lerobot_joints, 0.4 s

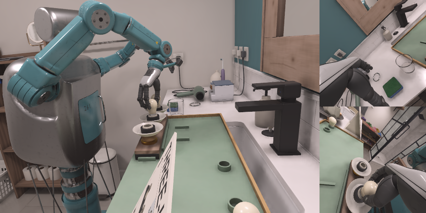R joints 146 -14 -142 80 155 -95 173, 425 -63 153, 0 0 -100, -55 -84 0, 36, tips 14 20 124, 24 71 126, 6 72 125. L joints 123 81 -82 129 -95 87 -132, 428 333 226, 0 0 -100, -100 0 0, 96, tips 15 12 123, 21 -106 124, 4 -106 125. Torso joints 255. Base. Camera 567 -836 368, -14 95 -28, 99 11 -9
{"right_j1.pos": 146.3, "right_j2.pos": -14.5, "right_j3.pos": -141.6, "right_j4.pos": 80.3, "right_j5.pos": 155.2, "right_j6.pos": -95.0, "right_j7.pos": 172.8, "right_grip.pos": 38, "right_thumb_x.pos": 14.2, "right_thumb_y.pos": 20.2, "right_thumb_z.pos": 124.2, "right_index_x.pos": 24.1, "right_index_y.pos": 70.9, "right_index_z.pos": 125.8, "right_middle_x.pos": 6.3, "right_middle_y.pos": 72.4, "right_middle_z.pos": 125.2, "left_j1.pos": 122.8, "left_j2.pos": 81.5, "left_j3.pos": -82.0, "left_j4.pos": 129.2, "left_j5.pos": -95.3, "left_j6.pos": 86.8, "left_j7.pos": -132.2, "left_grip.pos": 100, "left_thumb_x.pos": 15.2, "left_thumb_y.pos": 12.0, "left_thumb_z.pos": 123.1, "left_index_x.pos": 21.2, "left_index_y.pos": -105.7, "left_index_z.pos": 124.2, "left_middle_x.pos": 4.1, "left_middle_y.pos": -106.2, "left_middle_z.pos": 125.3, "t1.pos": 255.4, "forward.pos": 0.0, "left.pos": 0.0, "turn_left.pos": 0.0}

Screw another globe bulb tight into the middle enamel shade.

{"right_j1.pos": 146.6, "right_j2.pos": -14.3, "right_j3.pos": -141.1, "right_j4.pos": 80.8, "right_j5.pos": 154.4, "right_j6.pos": -94.8, "right_j7.pos": 172.0, "right_grip.pos": 23, "right_thumb_x.pos": 15.2, "right_thumb_y.pos": 26.3, "right_thumb_z.pos": 123.2, "right_index_x.pos": 23.6, "right_index_y.pos": 67.5, "right_index_z.pos": 125.3, "right_middle_x.pos": 6.3, "right_middle_y.pos": 69.4, "right_middle_z.pos": 124.8, "left_j1.pos": 122.8, "left_j2.pos": 81.5, "left_j3.pos": -82.0, "left_j4.pos": 129.2, "left_j5.pos": -95.3, "left_j6.pos": 86.8, "left_j7.pos": -132.3, "left_grip.pos": 100, "left_thumb_x.pos": 15.2, "left_thumb_y.pos": 12.0, "left_thumb_z.pos": 123.1, "left_index_x.pos": 21.2, "left_index_y.pos": -105.7, "left_index_z.pos": 124.2, "left_middle_x.pos": 4.1, "left_middle_y.pos": -106.2, "left_middle_z.pos": 125.3, "t1.pos": 255.5, "forward.pos": 0.1, "left.pos": 0.0, "turn_left.pos": 0.0}
